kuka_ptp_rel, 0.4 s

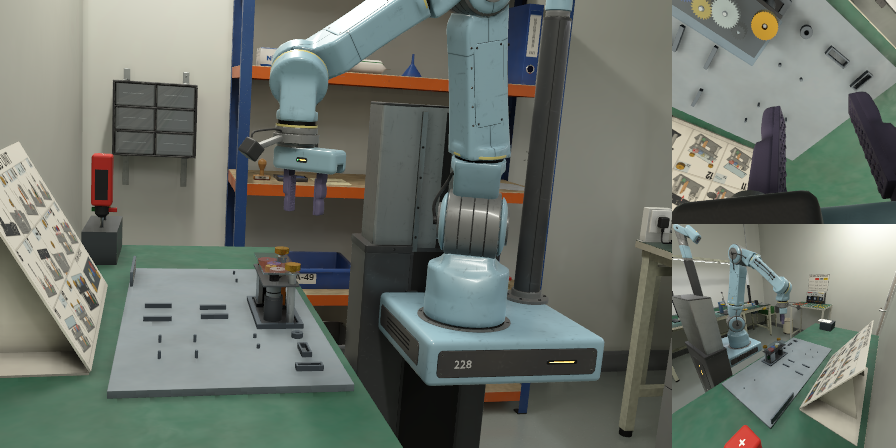R joints 24 9 -54 122 -9 63 121, 161 -342 214, 0 0 -100, 65 76 0, 40. Torso joints 498. Base. Camera 1244 -527 383, -96 23 -18, 22 97 6

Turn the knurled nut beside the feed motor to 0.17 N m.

END
